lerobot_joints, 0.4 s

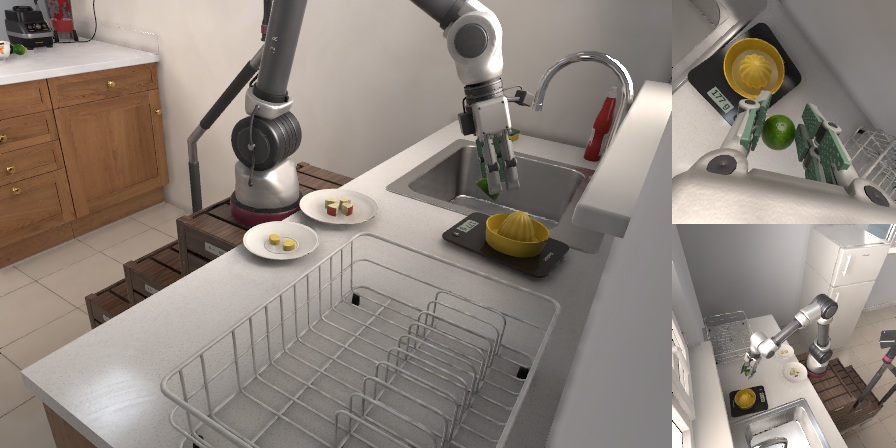R joints -11 6 113 -1 40 161, 788 -55 182, 36 6 -93, 48 -87 13, 43. Camera 983 -924 518, -46 75 -48, 83 55 6
{"j1.pos": -10.5, "j2.pos": 6.0, "j3.pos": 112.8, "j4.pos": -0.9, "j5.pos": 40.1, "j6.pos": 160.8, "grip.pos": 38}

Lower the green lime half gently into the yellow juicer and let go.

{"j1.pos": -17.7, "j2.pos": 17.7, "j3.pos": 97.2, "j4.pos": 0.5, "j5.pos": 51.1, "j6.pos": 158.0, "grip.pos": 37}
